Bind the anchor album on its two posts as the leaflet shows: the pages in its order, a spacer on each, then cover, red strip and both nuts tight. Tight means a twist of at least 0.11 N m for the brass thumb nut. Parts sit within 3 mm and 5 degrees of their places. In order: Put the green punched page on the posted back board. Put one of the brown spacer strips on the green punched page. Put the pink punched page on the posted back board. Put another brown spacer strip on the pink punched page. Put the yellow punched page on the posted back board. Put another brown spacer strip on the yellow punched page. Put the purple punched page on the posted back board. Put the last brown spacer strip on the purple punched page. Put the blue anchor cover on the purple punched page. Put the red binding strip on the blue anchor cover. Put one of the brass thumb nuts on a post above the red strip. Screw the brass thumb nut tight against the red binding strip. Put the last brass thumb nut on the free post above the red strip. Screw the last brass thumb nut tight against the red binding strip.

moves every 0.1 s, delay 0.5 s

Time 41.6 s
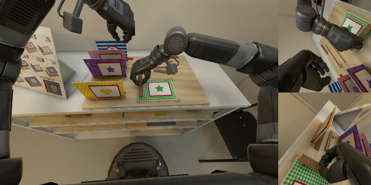C555 R505585322499600503400499503006t515537624i523556625m507560626r490542558l478541553e602542296 L486543340483582554402484493009t515465624i521441626m504441625r488440622l472438609e409537294 E497547

R501496499499499500500
R501494499
R500496499499499500500
R499500499
R499502499
R500503499
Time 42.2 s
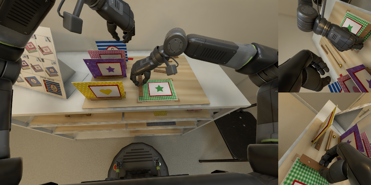C555 R505586322499600503400499503006t515537624i523556625m507560626r490542558l478541553e602543296 L486543340483582554402484493009t515465624i521441626m504441625r488440622l472438609e409537294 E497547

R500502499
hold
hold
R500501499501500500500
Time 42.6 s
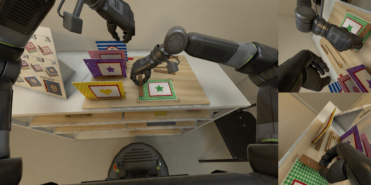C555 R506585322499600501400499502006t515537624i523556625m507560626r490542558l478541553e602543296 L486543340483582554402484493009t515465624i521441626m504441625r488440622l472438609e409537294 E497547

R500504498
R500506498
R500506498
hold
hold
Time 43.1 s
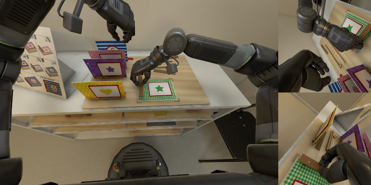C555 R506586322499600501400499502006t515537624i523556625m507560626r490542558l478541553e602543296 L486543340483582554402484493009t515465624i521441626m504441625r488440622l472438609e409537294 E497547

R500499499
hold
hold
R500504499
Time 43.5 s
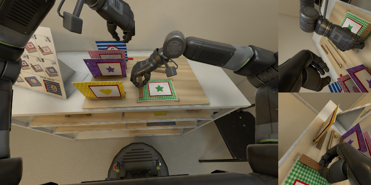C555 R506588322499600502400499502006t515537624i523556625m507560626r490542558l478541553e602544296 L486543340483582554402484493009t515465624i521441626m504441625r488440622l472438609e409537294 E497547

R500510499
R500513499
R500511499
R500506499
hold
Rt501503499i500501500m500498499r500500501l500500501
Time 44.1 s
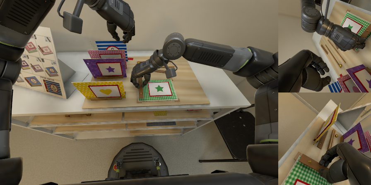C555 R506590322499600502400499502006t515537624i523556625m507560626r490542558l478541553e603545296 L486543340483582554402484493009t515465624i521441626m504441625r488440622l472438609e409537294 E497547

Rt501498500i500504500m500502499r500499504
Rt500494501i500507501m500504500r501497505l501498506
Rt500493501l501498505
Rr500499503
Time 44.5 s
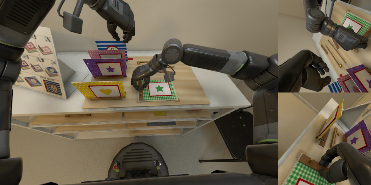C555 R506594322499600502400499502006t515537624i523556625m507560626r490542558l478541553e603547296 L486543340483582554402484493009t515465624i521441626m504441625r488440622l472438609e409537294 E497547

Rr500500502l500500502
hold
Rr500500502
Rr500501501l500500501
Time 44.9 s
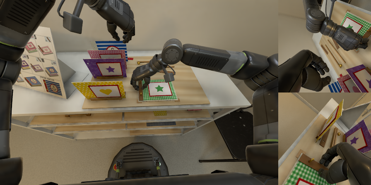C555 R506594322499600502400499502013t515534624i523561625m507562625r490540562l479540556e603547296 L486543340483582554402484493009t515465624i521441626m504441625r488440622l472438609e409537294 E497547

Rr500501501
Rr500501501
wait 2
R500485500500502500500e501490499
R502471503499507501500t500499500i500501500m500501500e503484497
R507467511498518504500e512484491
R513474519495530508500i500502500m500501500e517490487
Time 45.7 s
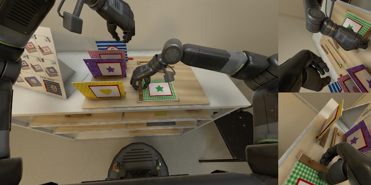C555 R506594322499600502400499502019t515530625i523563626m507564625r490540566l479539560e603547296 L486543340483582554402484493009t515465624i521441626m504441625r488440622l472438609e409537294 E497547

R516480525494536510500t500499500m500501500e519492485
R516483527494538510500m500501500e516491486
R514485525494537510500t500498500i500501500m500502500
R511487525492536512500
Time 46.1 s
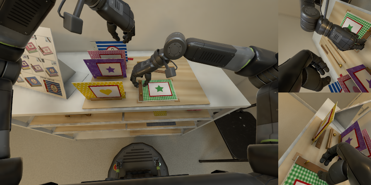C555 R506587323498600501400498509019t515529625i523564626m507564626r490540566l479539560e603544296 L486543340483582554402484493009t515465624i521441626m504441625r488440622l472438609e409537294 E497547

R506491527490534515500i500502500
R501494529488532519500m500501500
R494497529486527524500
R489499529486522529500e499519503
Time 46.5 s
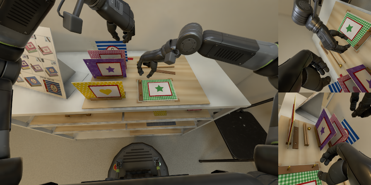C555 R513579334482598498422487562022t515528625i523565626m507565626r490540566l479539560e611539289 L486543340483582554402484493009t515465624i521441626m504441625r488440622l472438609e409537294 E497547

R483503528486517532500t500499500e495525506
R479506527486514534500e491531508
R476508527486512536500e488536509
R475507525487511534500
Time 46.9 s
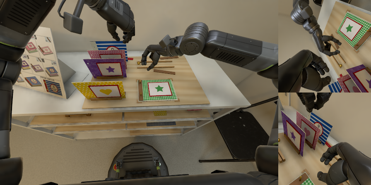C555 R513576343460592496456485588025t515527625i523567626m507567626r490540566l479539560e613541288 L486543340483582554402484493009t515465624i521441626m504441625r488440622l472438609e409537294 E497547

R473505517491508525500
R473502508495505515500
R482500502498503507500
R493499500
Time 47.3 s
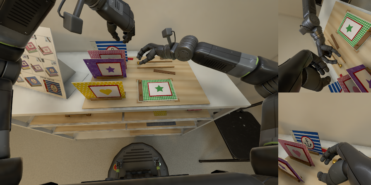C555 R503577356418557493486493599026t514526625i523567626m507567626r490540566l479539560e610554291 L486543340483582554402484493009t515465624i521441626m504441625r488440622l472438609e409537294 E497547

hold
hold
hold
R490500499
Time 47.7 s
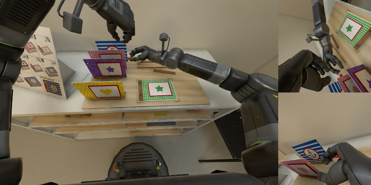C555 R493578361407535495495500600026t514526625i523567626m507567626r490540566l479539560e604563294 L486543340483582554402484493009t515465624i521441626m504441625r488440622l472438609e409537293 E497547

R480500498
R475499497
R475498497
R476499497
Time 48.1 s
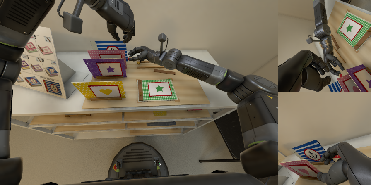C555 R492578362406534496496500600026t514526625i523567626m507567626r490540566l479539560e602566294 L486543340483582554402484493009t515465624i521441626m504441625r488440622l472438609e409537294 E497547

R478499497
R487499498
R495499499
hold
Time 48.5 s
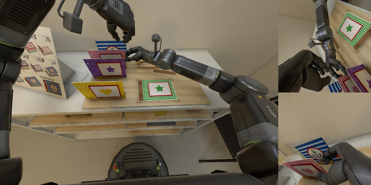C555 R485578361406534496496500600026t514526625i523567626m507567626r490540566l479539560e598569296 L486543340483582554402484493009t515465624i521441626m504441625r488440622l472438609e409537294 E497547

hold
Rt501504500i500496500m500497500
Rt501507500i500493500m500494500
hold
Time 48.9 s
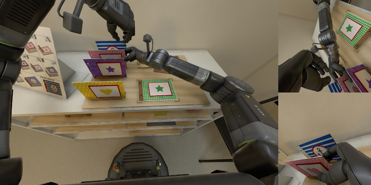C555 R478579361406534496496500600026t514526625i523567626m507567626r490540566l479539560e591572299 L486543340483582554402484493009t515465624i521441626m504441625r488440622l472438609e409537294 E497547

Rt500506500i500493500m500494500
Rt500505500i500493500m500494500
Rt500505500i500493500m500494500
Rt500506499i500493499m500494499
Rt500506499i500494499m500494499
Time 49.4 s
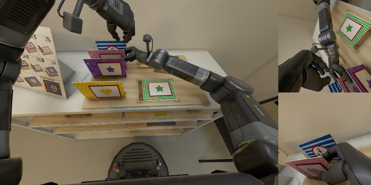C555 R478578361406534496496500600018t515531625i523563626m507563626r490540566l479539560e591572299 L486543340483582554402484493009t515465624i521441626m504441625r488440622l472438609e409537294 E497547

Rt500507497i499495498m499497498
Rt502522491i497489495m499491495r500500498l500500498
Rt504534482i496483492m498486491r500500497l501500497
Rt505538479i495481490m498484490
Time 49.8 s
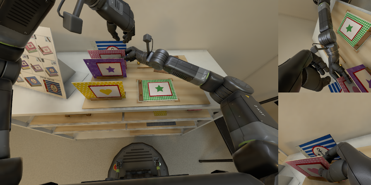C555 R478578361406534496496500600004t515537625i524555626m507556626r490540566l479539560e591572299 L486543340483582554402484493009t515465624i521441626m504441625r488440622l472438609e409537294 E497547

Rt506536480r500500497l501501497
Rr500500497
R500492498t505536480l500500498
R500480497m496485491r500500497l500500498e502484504
R510472498498499500500e510474502
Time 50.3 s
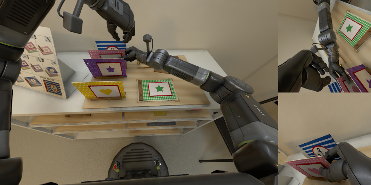C555 R478578361406534496496500600000t515539624i523553625m506554624r490540564l479539558e591572299 L486543340483582554402484493009t515465624i521441626m504441625r488440622l472438609e409537294 E497547

R527474501493499499500i494482491r500500497l500501498
R544482504488500499500
R556490506485500499500m497484491r499501498l500501498
R562496506483500499500
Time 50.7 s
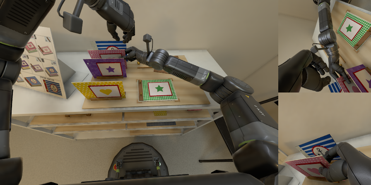C555 R478578361406534496496500600000t516539624i525552625m509553624r491540561l479540555e591572299 L486543340483582554402484493009t515465624i521441626m504441625r488440622l472438609e409537294 E497547

R563499506482500499500
R562500504481500499500i496481490r500501499l500501499
R560501501480500499500
R553502493477501498500
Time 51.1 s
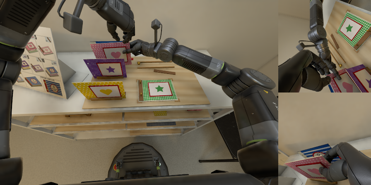C555 R487569361406535493496509599000t515539624i524552625m508553624r491540558l479541553e599561298 L486543340483582554402484493009t515465624i521441626m504441625r488440622l472438609e409537294 E497547

R539503483475502496500r500502499e513487490
R525504475473502494500
R515506469472503493500
R511507468473503492500
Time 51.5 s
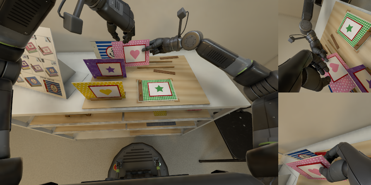C555 R513568363407533485497534594000t515540624i523553625m506553624r490541557l478541552e610558290 L486543340483582554402484493009t515465624i521441626m504441625r488440622l472438609e409537294 E497547

R510507468473503492500
R511507467472504492500
R511508466472504492500
R511509466472503492500
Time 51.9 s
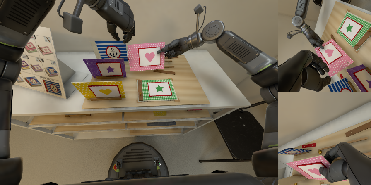C555 R530569357408531477501563577000t515540624i523553625m506553624r490543556l478542551e617554284 L486543340482582554402484493009t515465624i521441626m504441625r488440622l472438609e408537294 E497547

R511509467473503493500e502495498
R510511471475503493500
R508515477480503494500
R505514485487501496500
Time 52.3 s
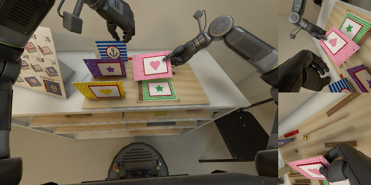C555 R535571344409529470512587548000t515540624i523553625m506553624r490543556l478542551e619551282 L486543340482582554402484493009t515465624i521441626m504441625r488440622l472438609e409537294 E497547

R502508492
hold
hold
hold
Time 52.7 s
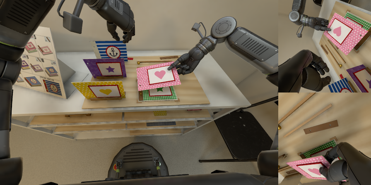C555 R540575331410525464523597512000t515540624i523553625m506553624r490543556l478542551e621549280 L486543340482582554402484493009t515465624i521441626m504441625r488440622l472438609e409537294 E497547

hold
R498499498500501501500
R497499497499502503500
R497500497
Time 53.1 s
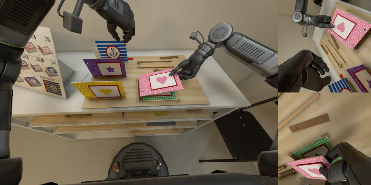C555 R542578328411524462526597500000t515540624i523553625m506553624r490543556l478542551e621550279 L486543340482582554402484493009t515465624i521441626m504441625r488440622l472438609e409537294 E497547

R498502498500501501500
R498503499
R499503499
hold
hold
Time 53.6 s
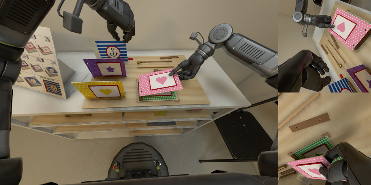C555 R541578327409522463524597499000t515540624i523553625m506553624r490543556l478542551e622551279 L486543340482582554402484493009t515465624i521441626m504441625r488440622l472438609e409537294 E497547

hold
R499496498
R499494498
hold
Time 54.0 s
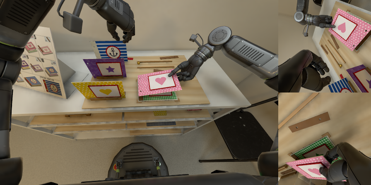C555 R541580327409522464523597499000t515540624i523553625m506553624r490543556l478542551e622551279 L486543340482582554402484493009t515465624i521441626m504441625r488440622l472438609e409537294 E497547

R500499498
R499502499
R499502499
R499501499
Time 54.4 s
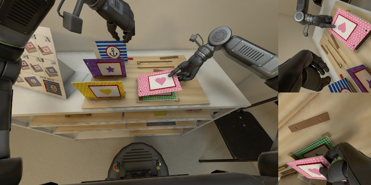C555 R541579327409522464523597499000t515540624i523553625m506553624r490543556l478542551e622551279 L486543340482582554402484493009t515465624i521441626m504441625r488440622l472438609e409537294 E497547

hold
R499499499
hold
hold
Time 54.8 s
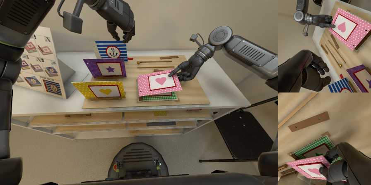C555 R541580327409522464523597499000t515540624i523553625m506553624r490543556l478542551e622551278 L486543340482582554402484493009t515465624i521441626m504441625r488440622l472438609e409537294 E497547

R499502499
R500505499
R500507499
R500506500
R499504499
hold
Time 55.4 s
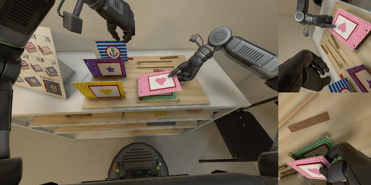C555 R541580327409522464523597499000t515540624i523553625m506553624r490543556l478542551e622551278 L486543340482582554402484493009t515465624i521441626m504441625r488440622l472438609e409537294 E497547

hold
hold
R498502499500500498500
R497505499500500496500
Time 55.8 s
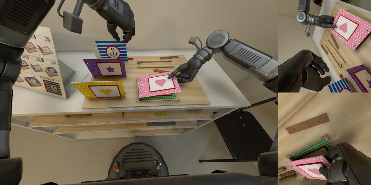C555 R541583327409522464523597499000t515540624i523553625m506553624r490543556l478542551e622552278 L486543340482582554402484493009t515465624i521441626m504441625r488440622l472438609e409537294 E497547

R497504499500499496500
Rt504528487i497485493m499488494
Rt501510497i499495498m500496498
Rt500499500i501500500m501500500
Rt501499500i501501500m501501500
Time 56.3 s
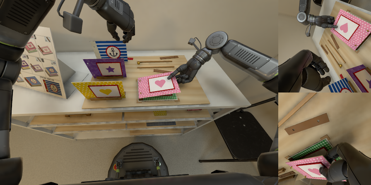C555 R541584327410523464525597499000t515540624i523553625m506553624r490543556l478542551e622553278 L486543340482582554402484493009t515465624i521441626m504441625r488440622l472438609e409537294 E497547

Rt501499500i501502500m500502500
Rt500499500i500502500m500502500
Rt500496500i500505500m500505500r500499501l500499501
Ri501505500m500505500r500499502l500500503
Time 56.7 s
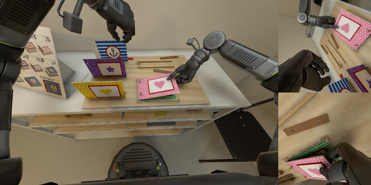C555 R541585327411525463528596499000t514539624i521554625m505554625r490543556l478542551e621552279 L486543340482582554402484493009t515465624i521441626m504441625r488440622l472438609e409537294 E497547

Rm500504500r500498506l500499504
Rr500499504l501497504
R500499499500500499500t501497500i500502500m501503500r500497504l501498505
R502498499500501494500i500502500r500499505l500500503
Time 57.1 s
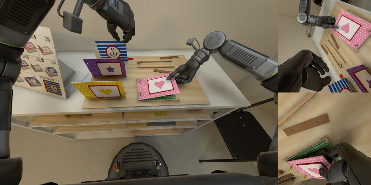C555 R541585327411525463527596499005t515537624i523556626m506557625r490543556l478542551e621552279 L486543340482582554402484493009t515465624i521441626m504441625r488440622l472438609e409537294 E497547

R505498500501501488500i500502500m500503500l500500503
R508498500501500484500t500497500i500503500m500503500
R511499499501500484500
R515498499500500487500r500500501
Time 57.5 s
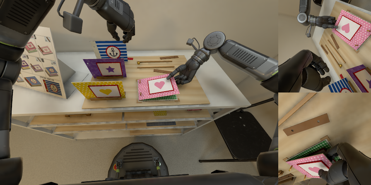C555 R541585327411525463527596499013t514533624i524561626m506561625r490541561l478540555e621552279 L486543340482582554402484493009t515465624i521441626m504441625r488440622l472438609e409537294 E497547

R518498500500500490500
R519498501500500492500e502492497
R518498500501499493500
R511498499m500499500
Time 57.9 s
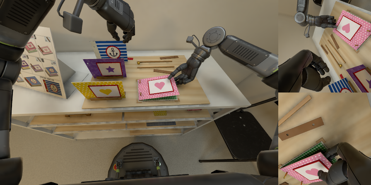C555 R544586327416540464543590500020t515530624i523564626m506566625r490540565l478539559e620550281 L486543340482582554402484493009t515465624i521441626m504441625r488440622l472438609e409537294 E497547

R504499499500500498500
hold
hold
hold
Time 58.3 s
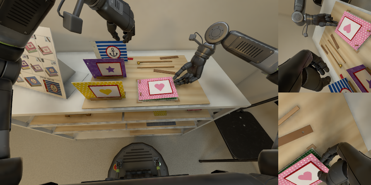C555 R551586328422551464555584500022t515529624i523565626m506566625r490540566l478539559e620547281 L486543340482582554402484493009t515465624i521441626m504441625r488440622l472438609e409537294 E497547

hold
R502485501501499499500
R504473504503497498500i500499500
R499471511510488494500t500504499i500497499m500498499r500500499
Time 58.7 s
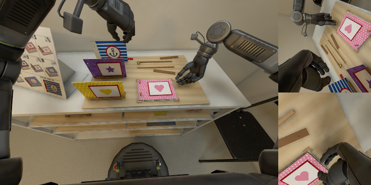C555 R554586328423553464557582500022t515529624i523565626m506566625r490540566l478539559e621546280 L486543340482582554402484493009t515465624i521441626m504441625r488440622l472438609e409537294 E497547

R491481518517480489500t500501500i500498500m500498500r500501500
R485488522521475487500t500503499i500498499
R483494522523474486500t500500501i501500500r500500501
R483499521523473486500t500502500i500499500e483488513
R484503520523474486500t501506499i500497500m500497499r500500498l501500499
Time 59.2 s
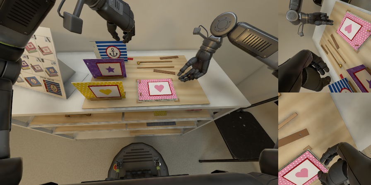C555 R555580329426556463559581505022t515529624i523565626m506565625r490540566l478539559e620544281 L486543340482582554402484493009t515465624i521441626m504441625r488440622l472438609e408537294 E497547

R485507520523474486500t500501500i499500500m500499500r499500500l501500500
R485512520524474486500t500499500m500501500
R485515520523474486500t499496501i500502500m500501501r500500501l500500501
R487516519522475487500
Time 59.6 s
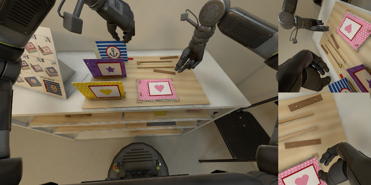C555 R551577338452579462563562548017t515531624i524563625m506564625r490540566l478539559e613538287 L486543340482582554402484493009t515465624i521441626m504441625r488440622l472438609e409537294 E497547

R489515516519478489500
R492513512516482491500e500505501
R495508506509490495500e499501501
R498503502504496498500
